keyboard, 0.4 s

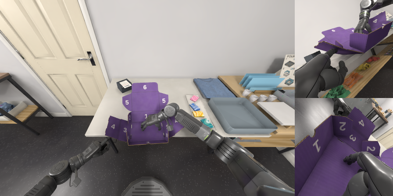R 28 613 350, -2 100 1, -100 -2 3, 96, tips 16 -8 123, 24 106 124, 6 107 125, -10 40 66, -21 39 59. L -239 644 232, 53 78 33, -38 57 -73, 0, tips 33 -79 95, 26 -142 99, 6 -40 64, -10 -38 58, -22 -38 55. Base. Head 0 41. Camera 1409, 0 68 73, 100 0 0

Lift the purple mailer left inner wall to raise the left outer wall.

R> x1 thumb -1 -4 0 L> d16 r41 w31 i3 e15 j14 index 2 -5 -6
